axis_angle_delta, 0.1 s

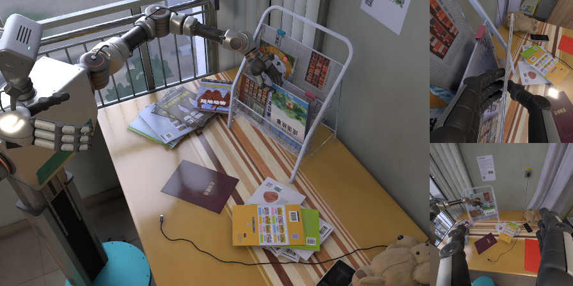R 420 -145 856, 50 80 -33, 85 -53 -3, 126, tips 0 -75 145, 23 74 147, 0 74 147, -23 74 147. L 582 694 362, 73 -21 -65, -31 -95 -4, 0, tips 0 15 143, 23 -1 146, 0 -2 145, -23 -3 145. Base. Camera 1005 -575 1444, -34 60 -72, 89 45 -4

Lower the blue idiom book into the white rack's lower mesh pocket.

right position: -0.1 -0.1 0.0
left position: -0.1 -0.1 -0.6; rotation: -1.00 0.02 0.01 0.4; thumb: 0.0 -2.2 -1.0; index: 0.0 2.0 -1.4; middle: 0.0 1.6 -0.9; ring: 0.0 1.5 -0.8
base: 0.0 0.0 0.0
